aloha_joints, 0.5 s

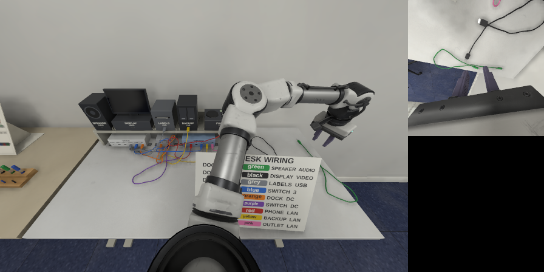R joints 11 114 103 75 -111 -72 -23, 663 -498 216, 12 -21 -97, 87 49 0, 32. Torso joints 628. Base. Head 0 43. Camera 253 1 625, 73 0 -68, 0 -100 0
[0.200, 1.990, 1.792, 1.307, -1.940, -1.260, -0.404, 0.29, 0.628, 0.000, 0.000, 0.000, -0.001, 0.751]

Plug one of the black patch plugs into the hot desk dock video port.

[0.196, 1.992, 1.790, 1.312, -1.941, -1.260, -0.405, 0.29, 0.628, 0.069, -0.075, 0.004, -0.002, 0.751]
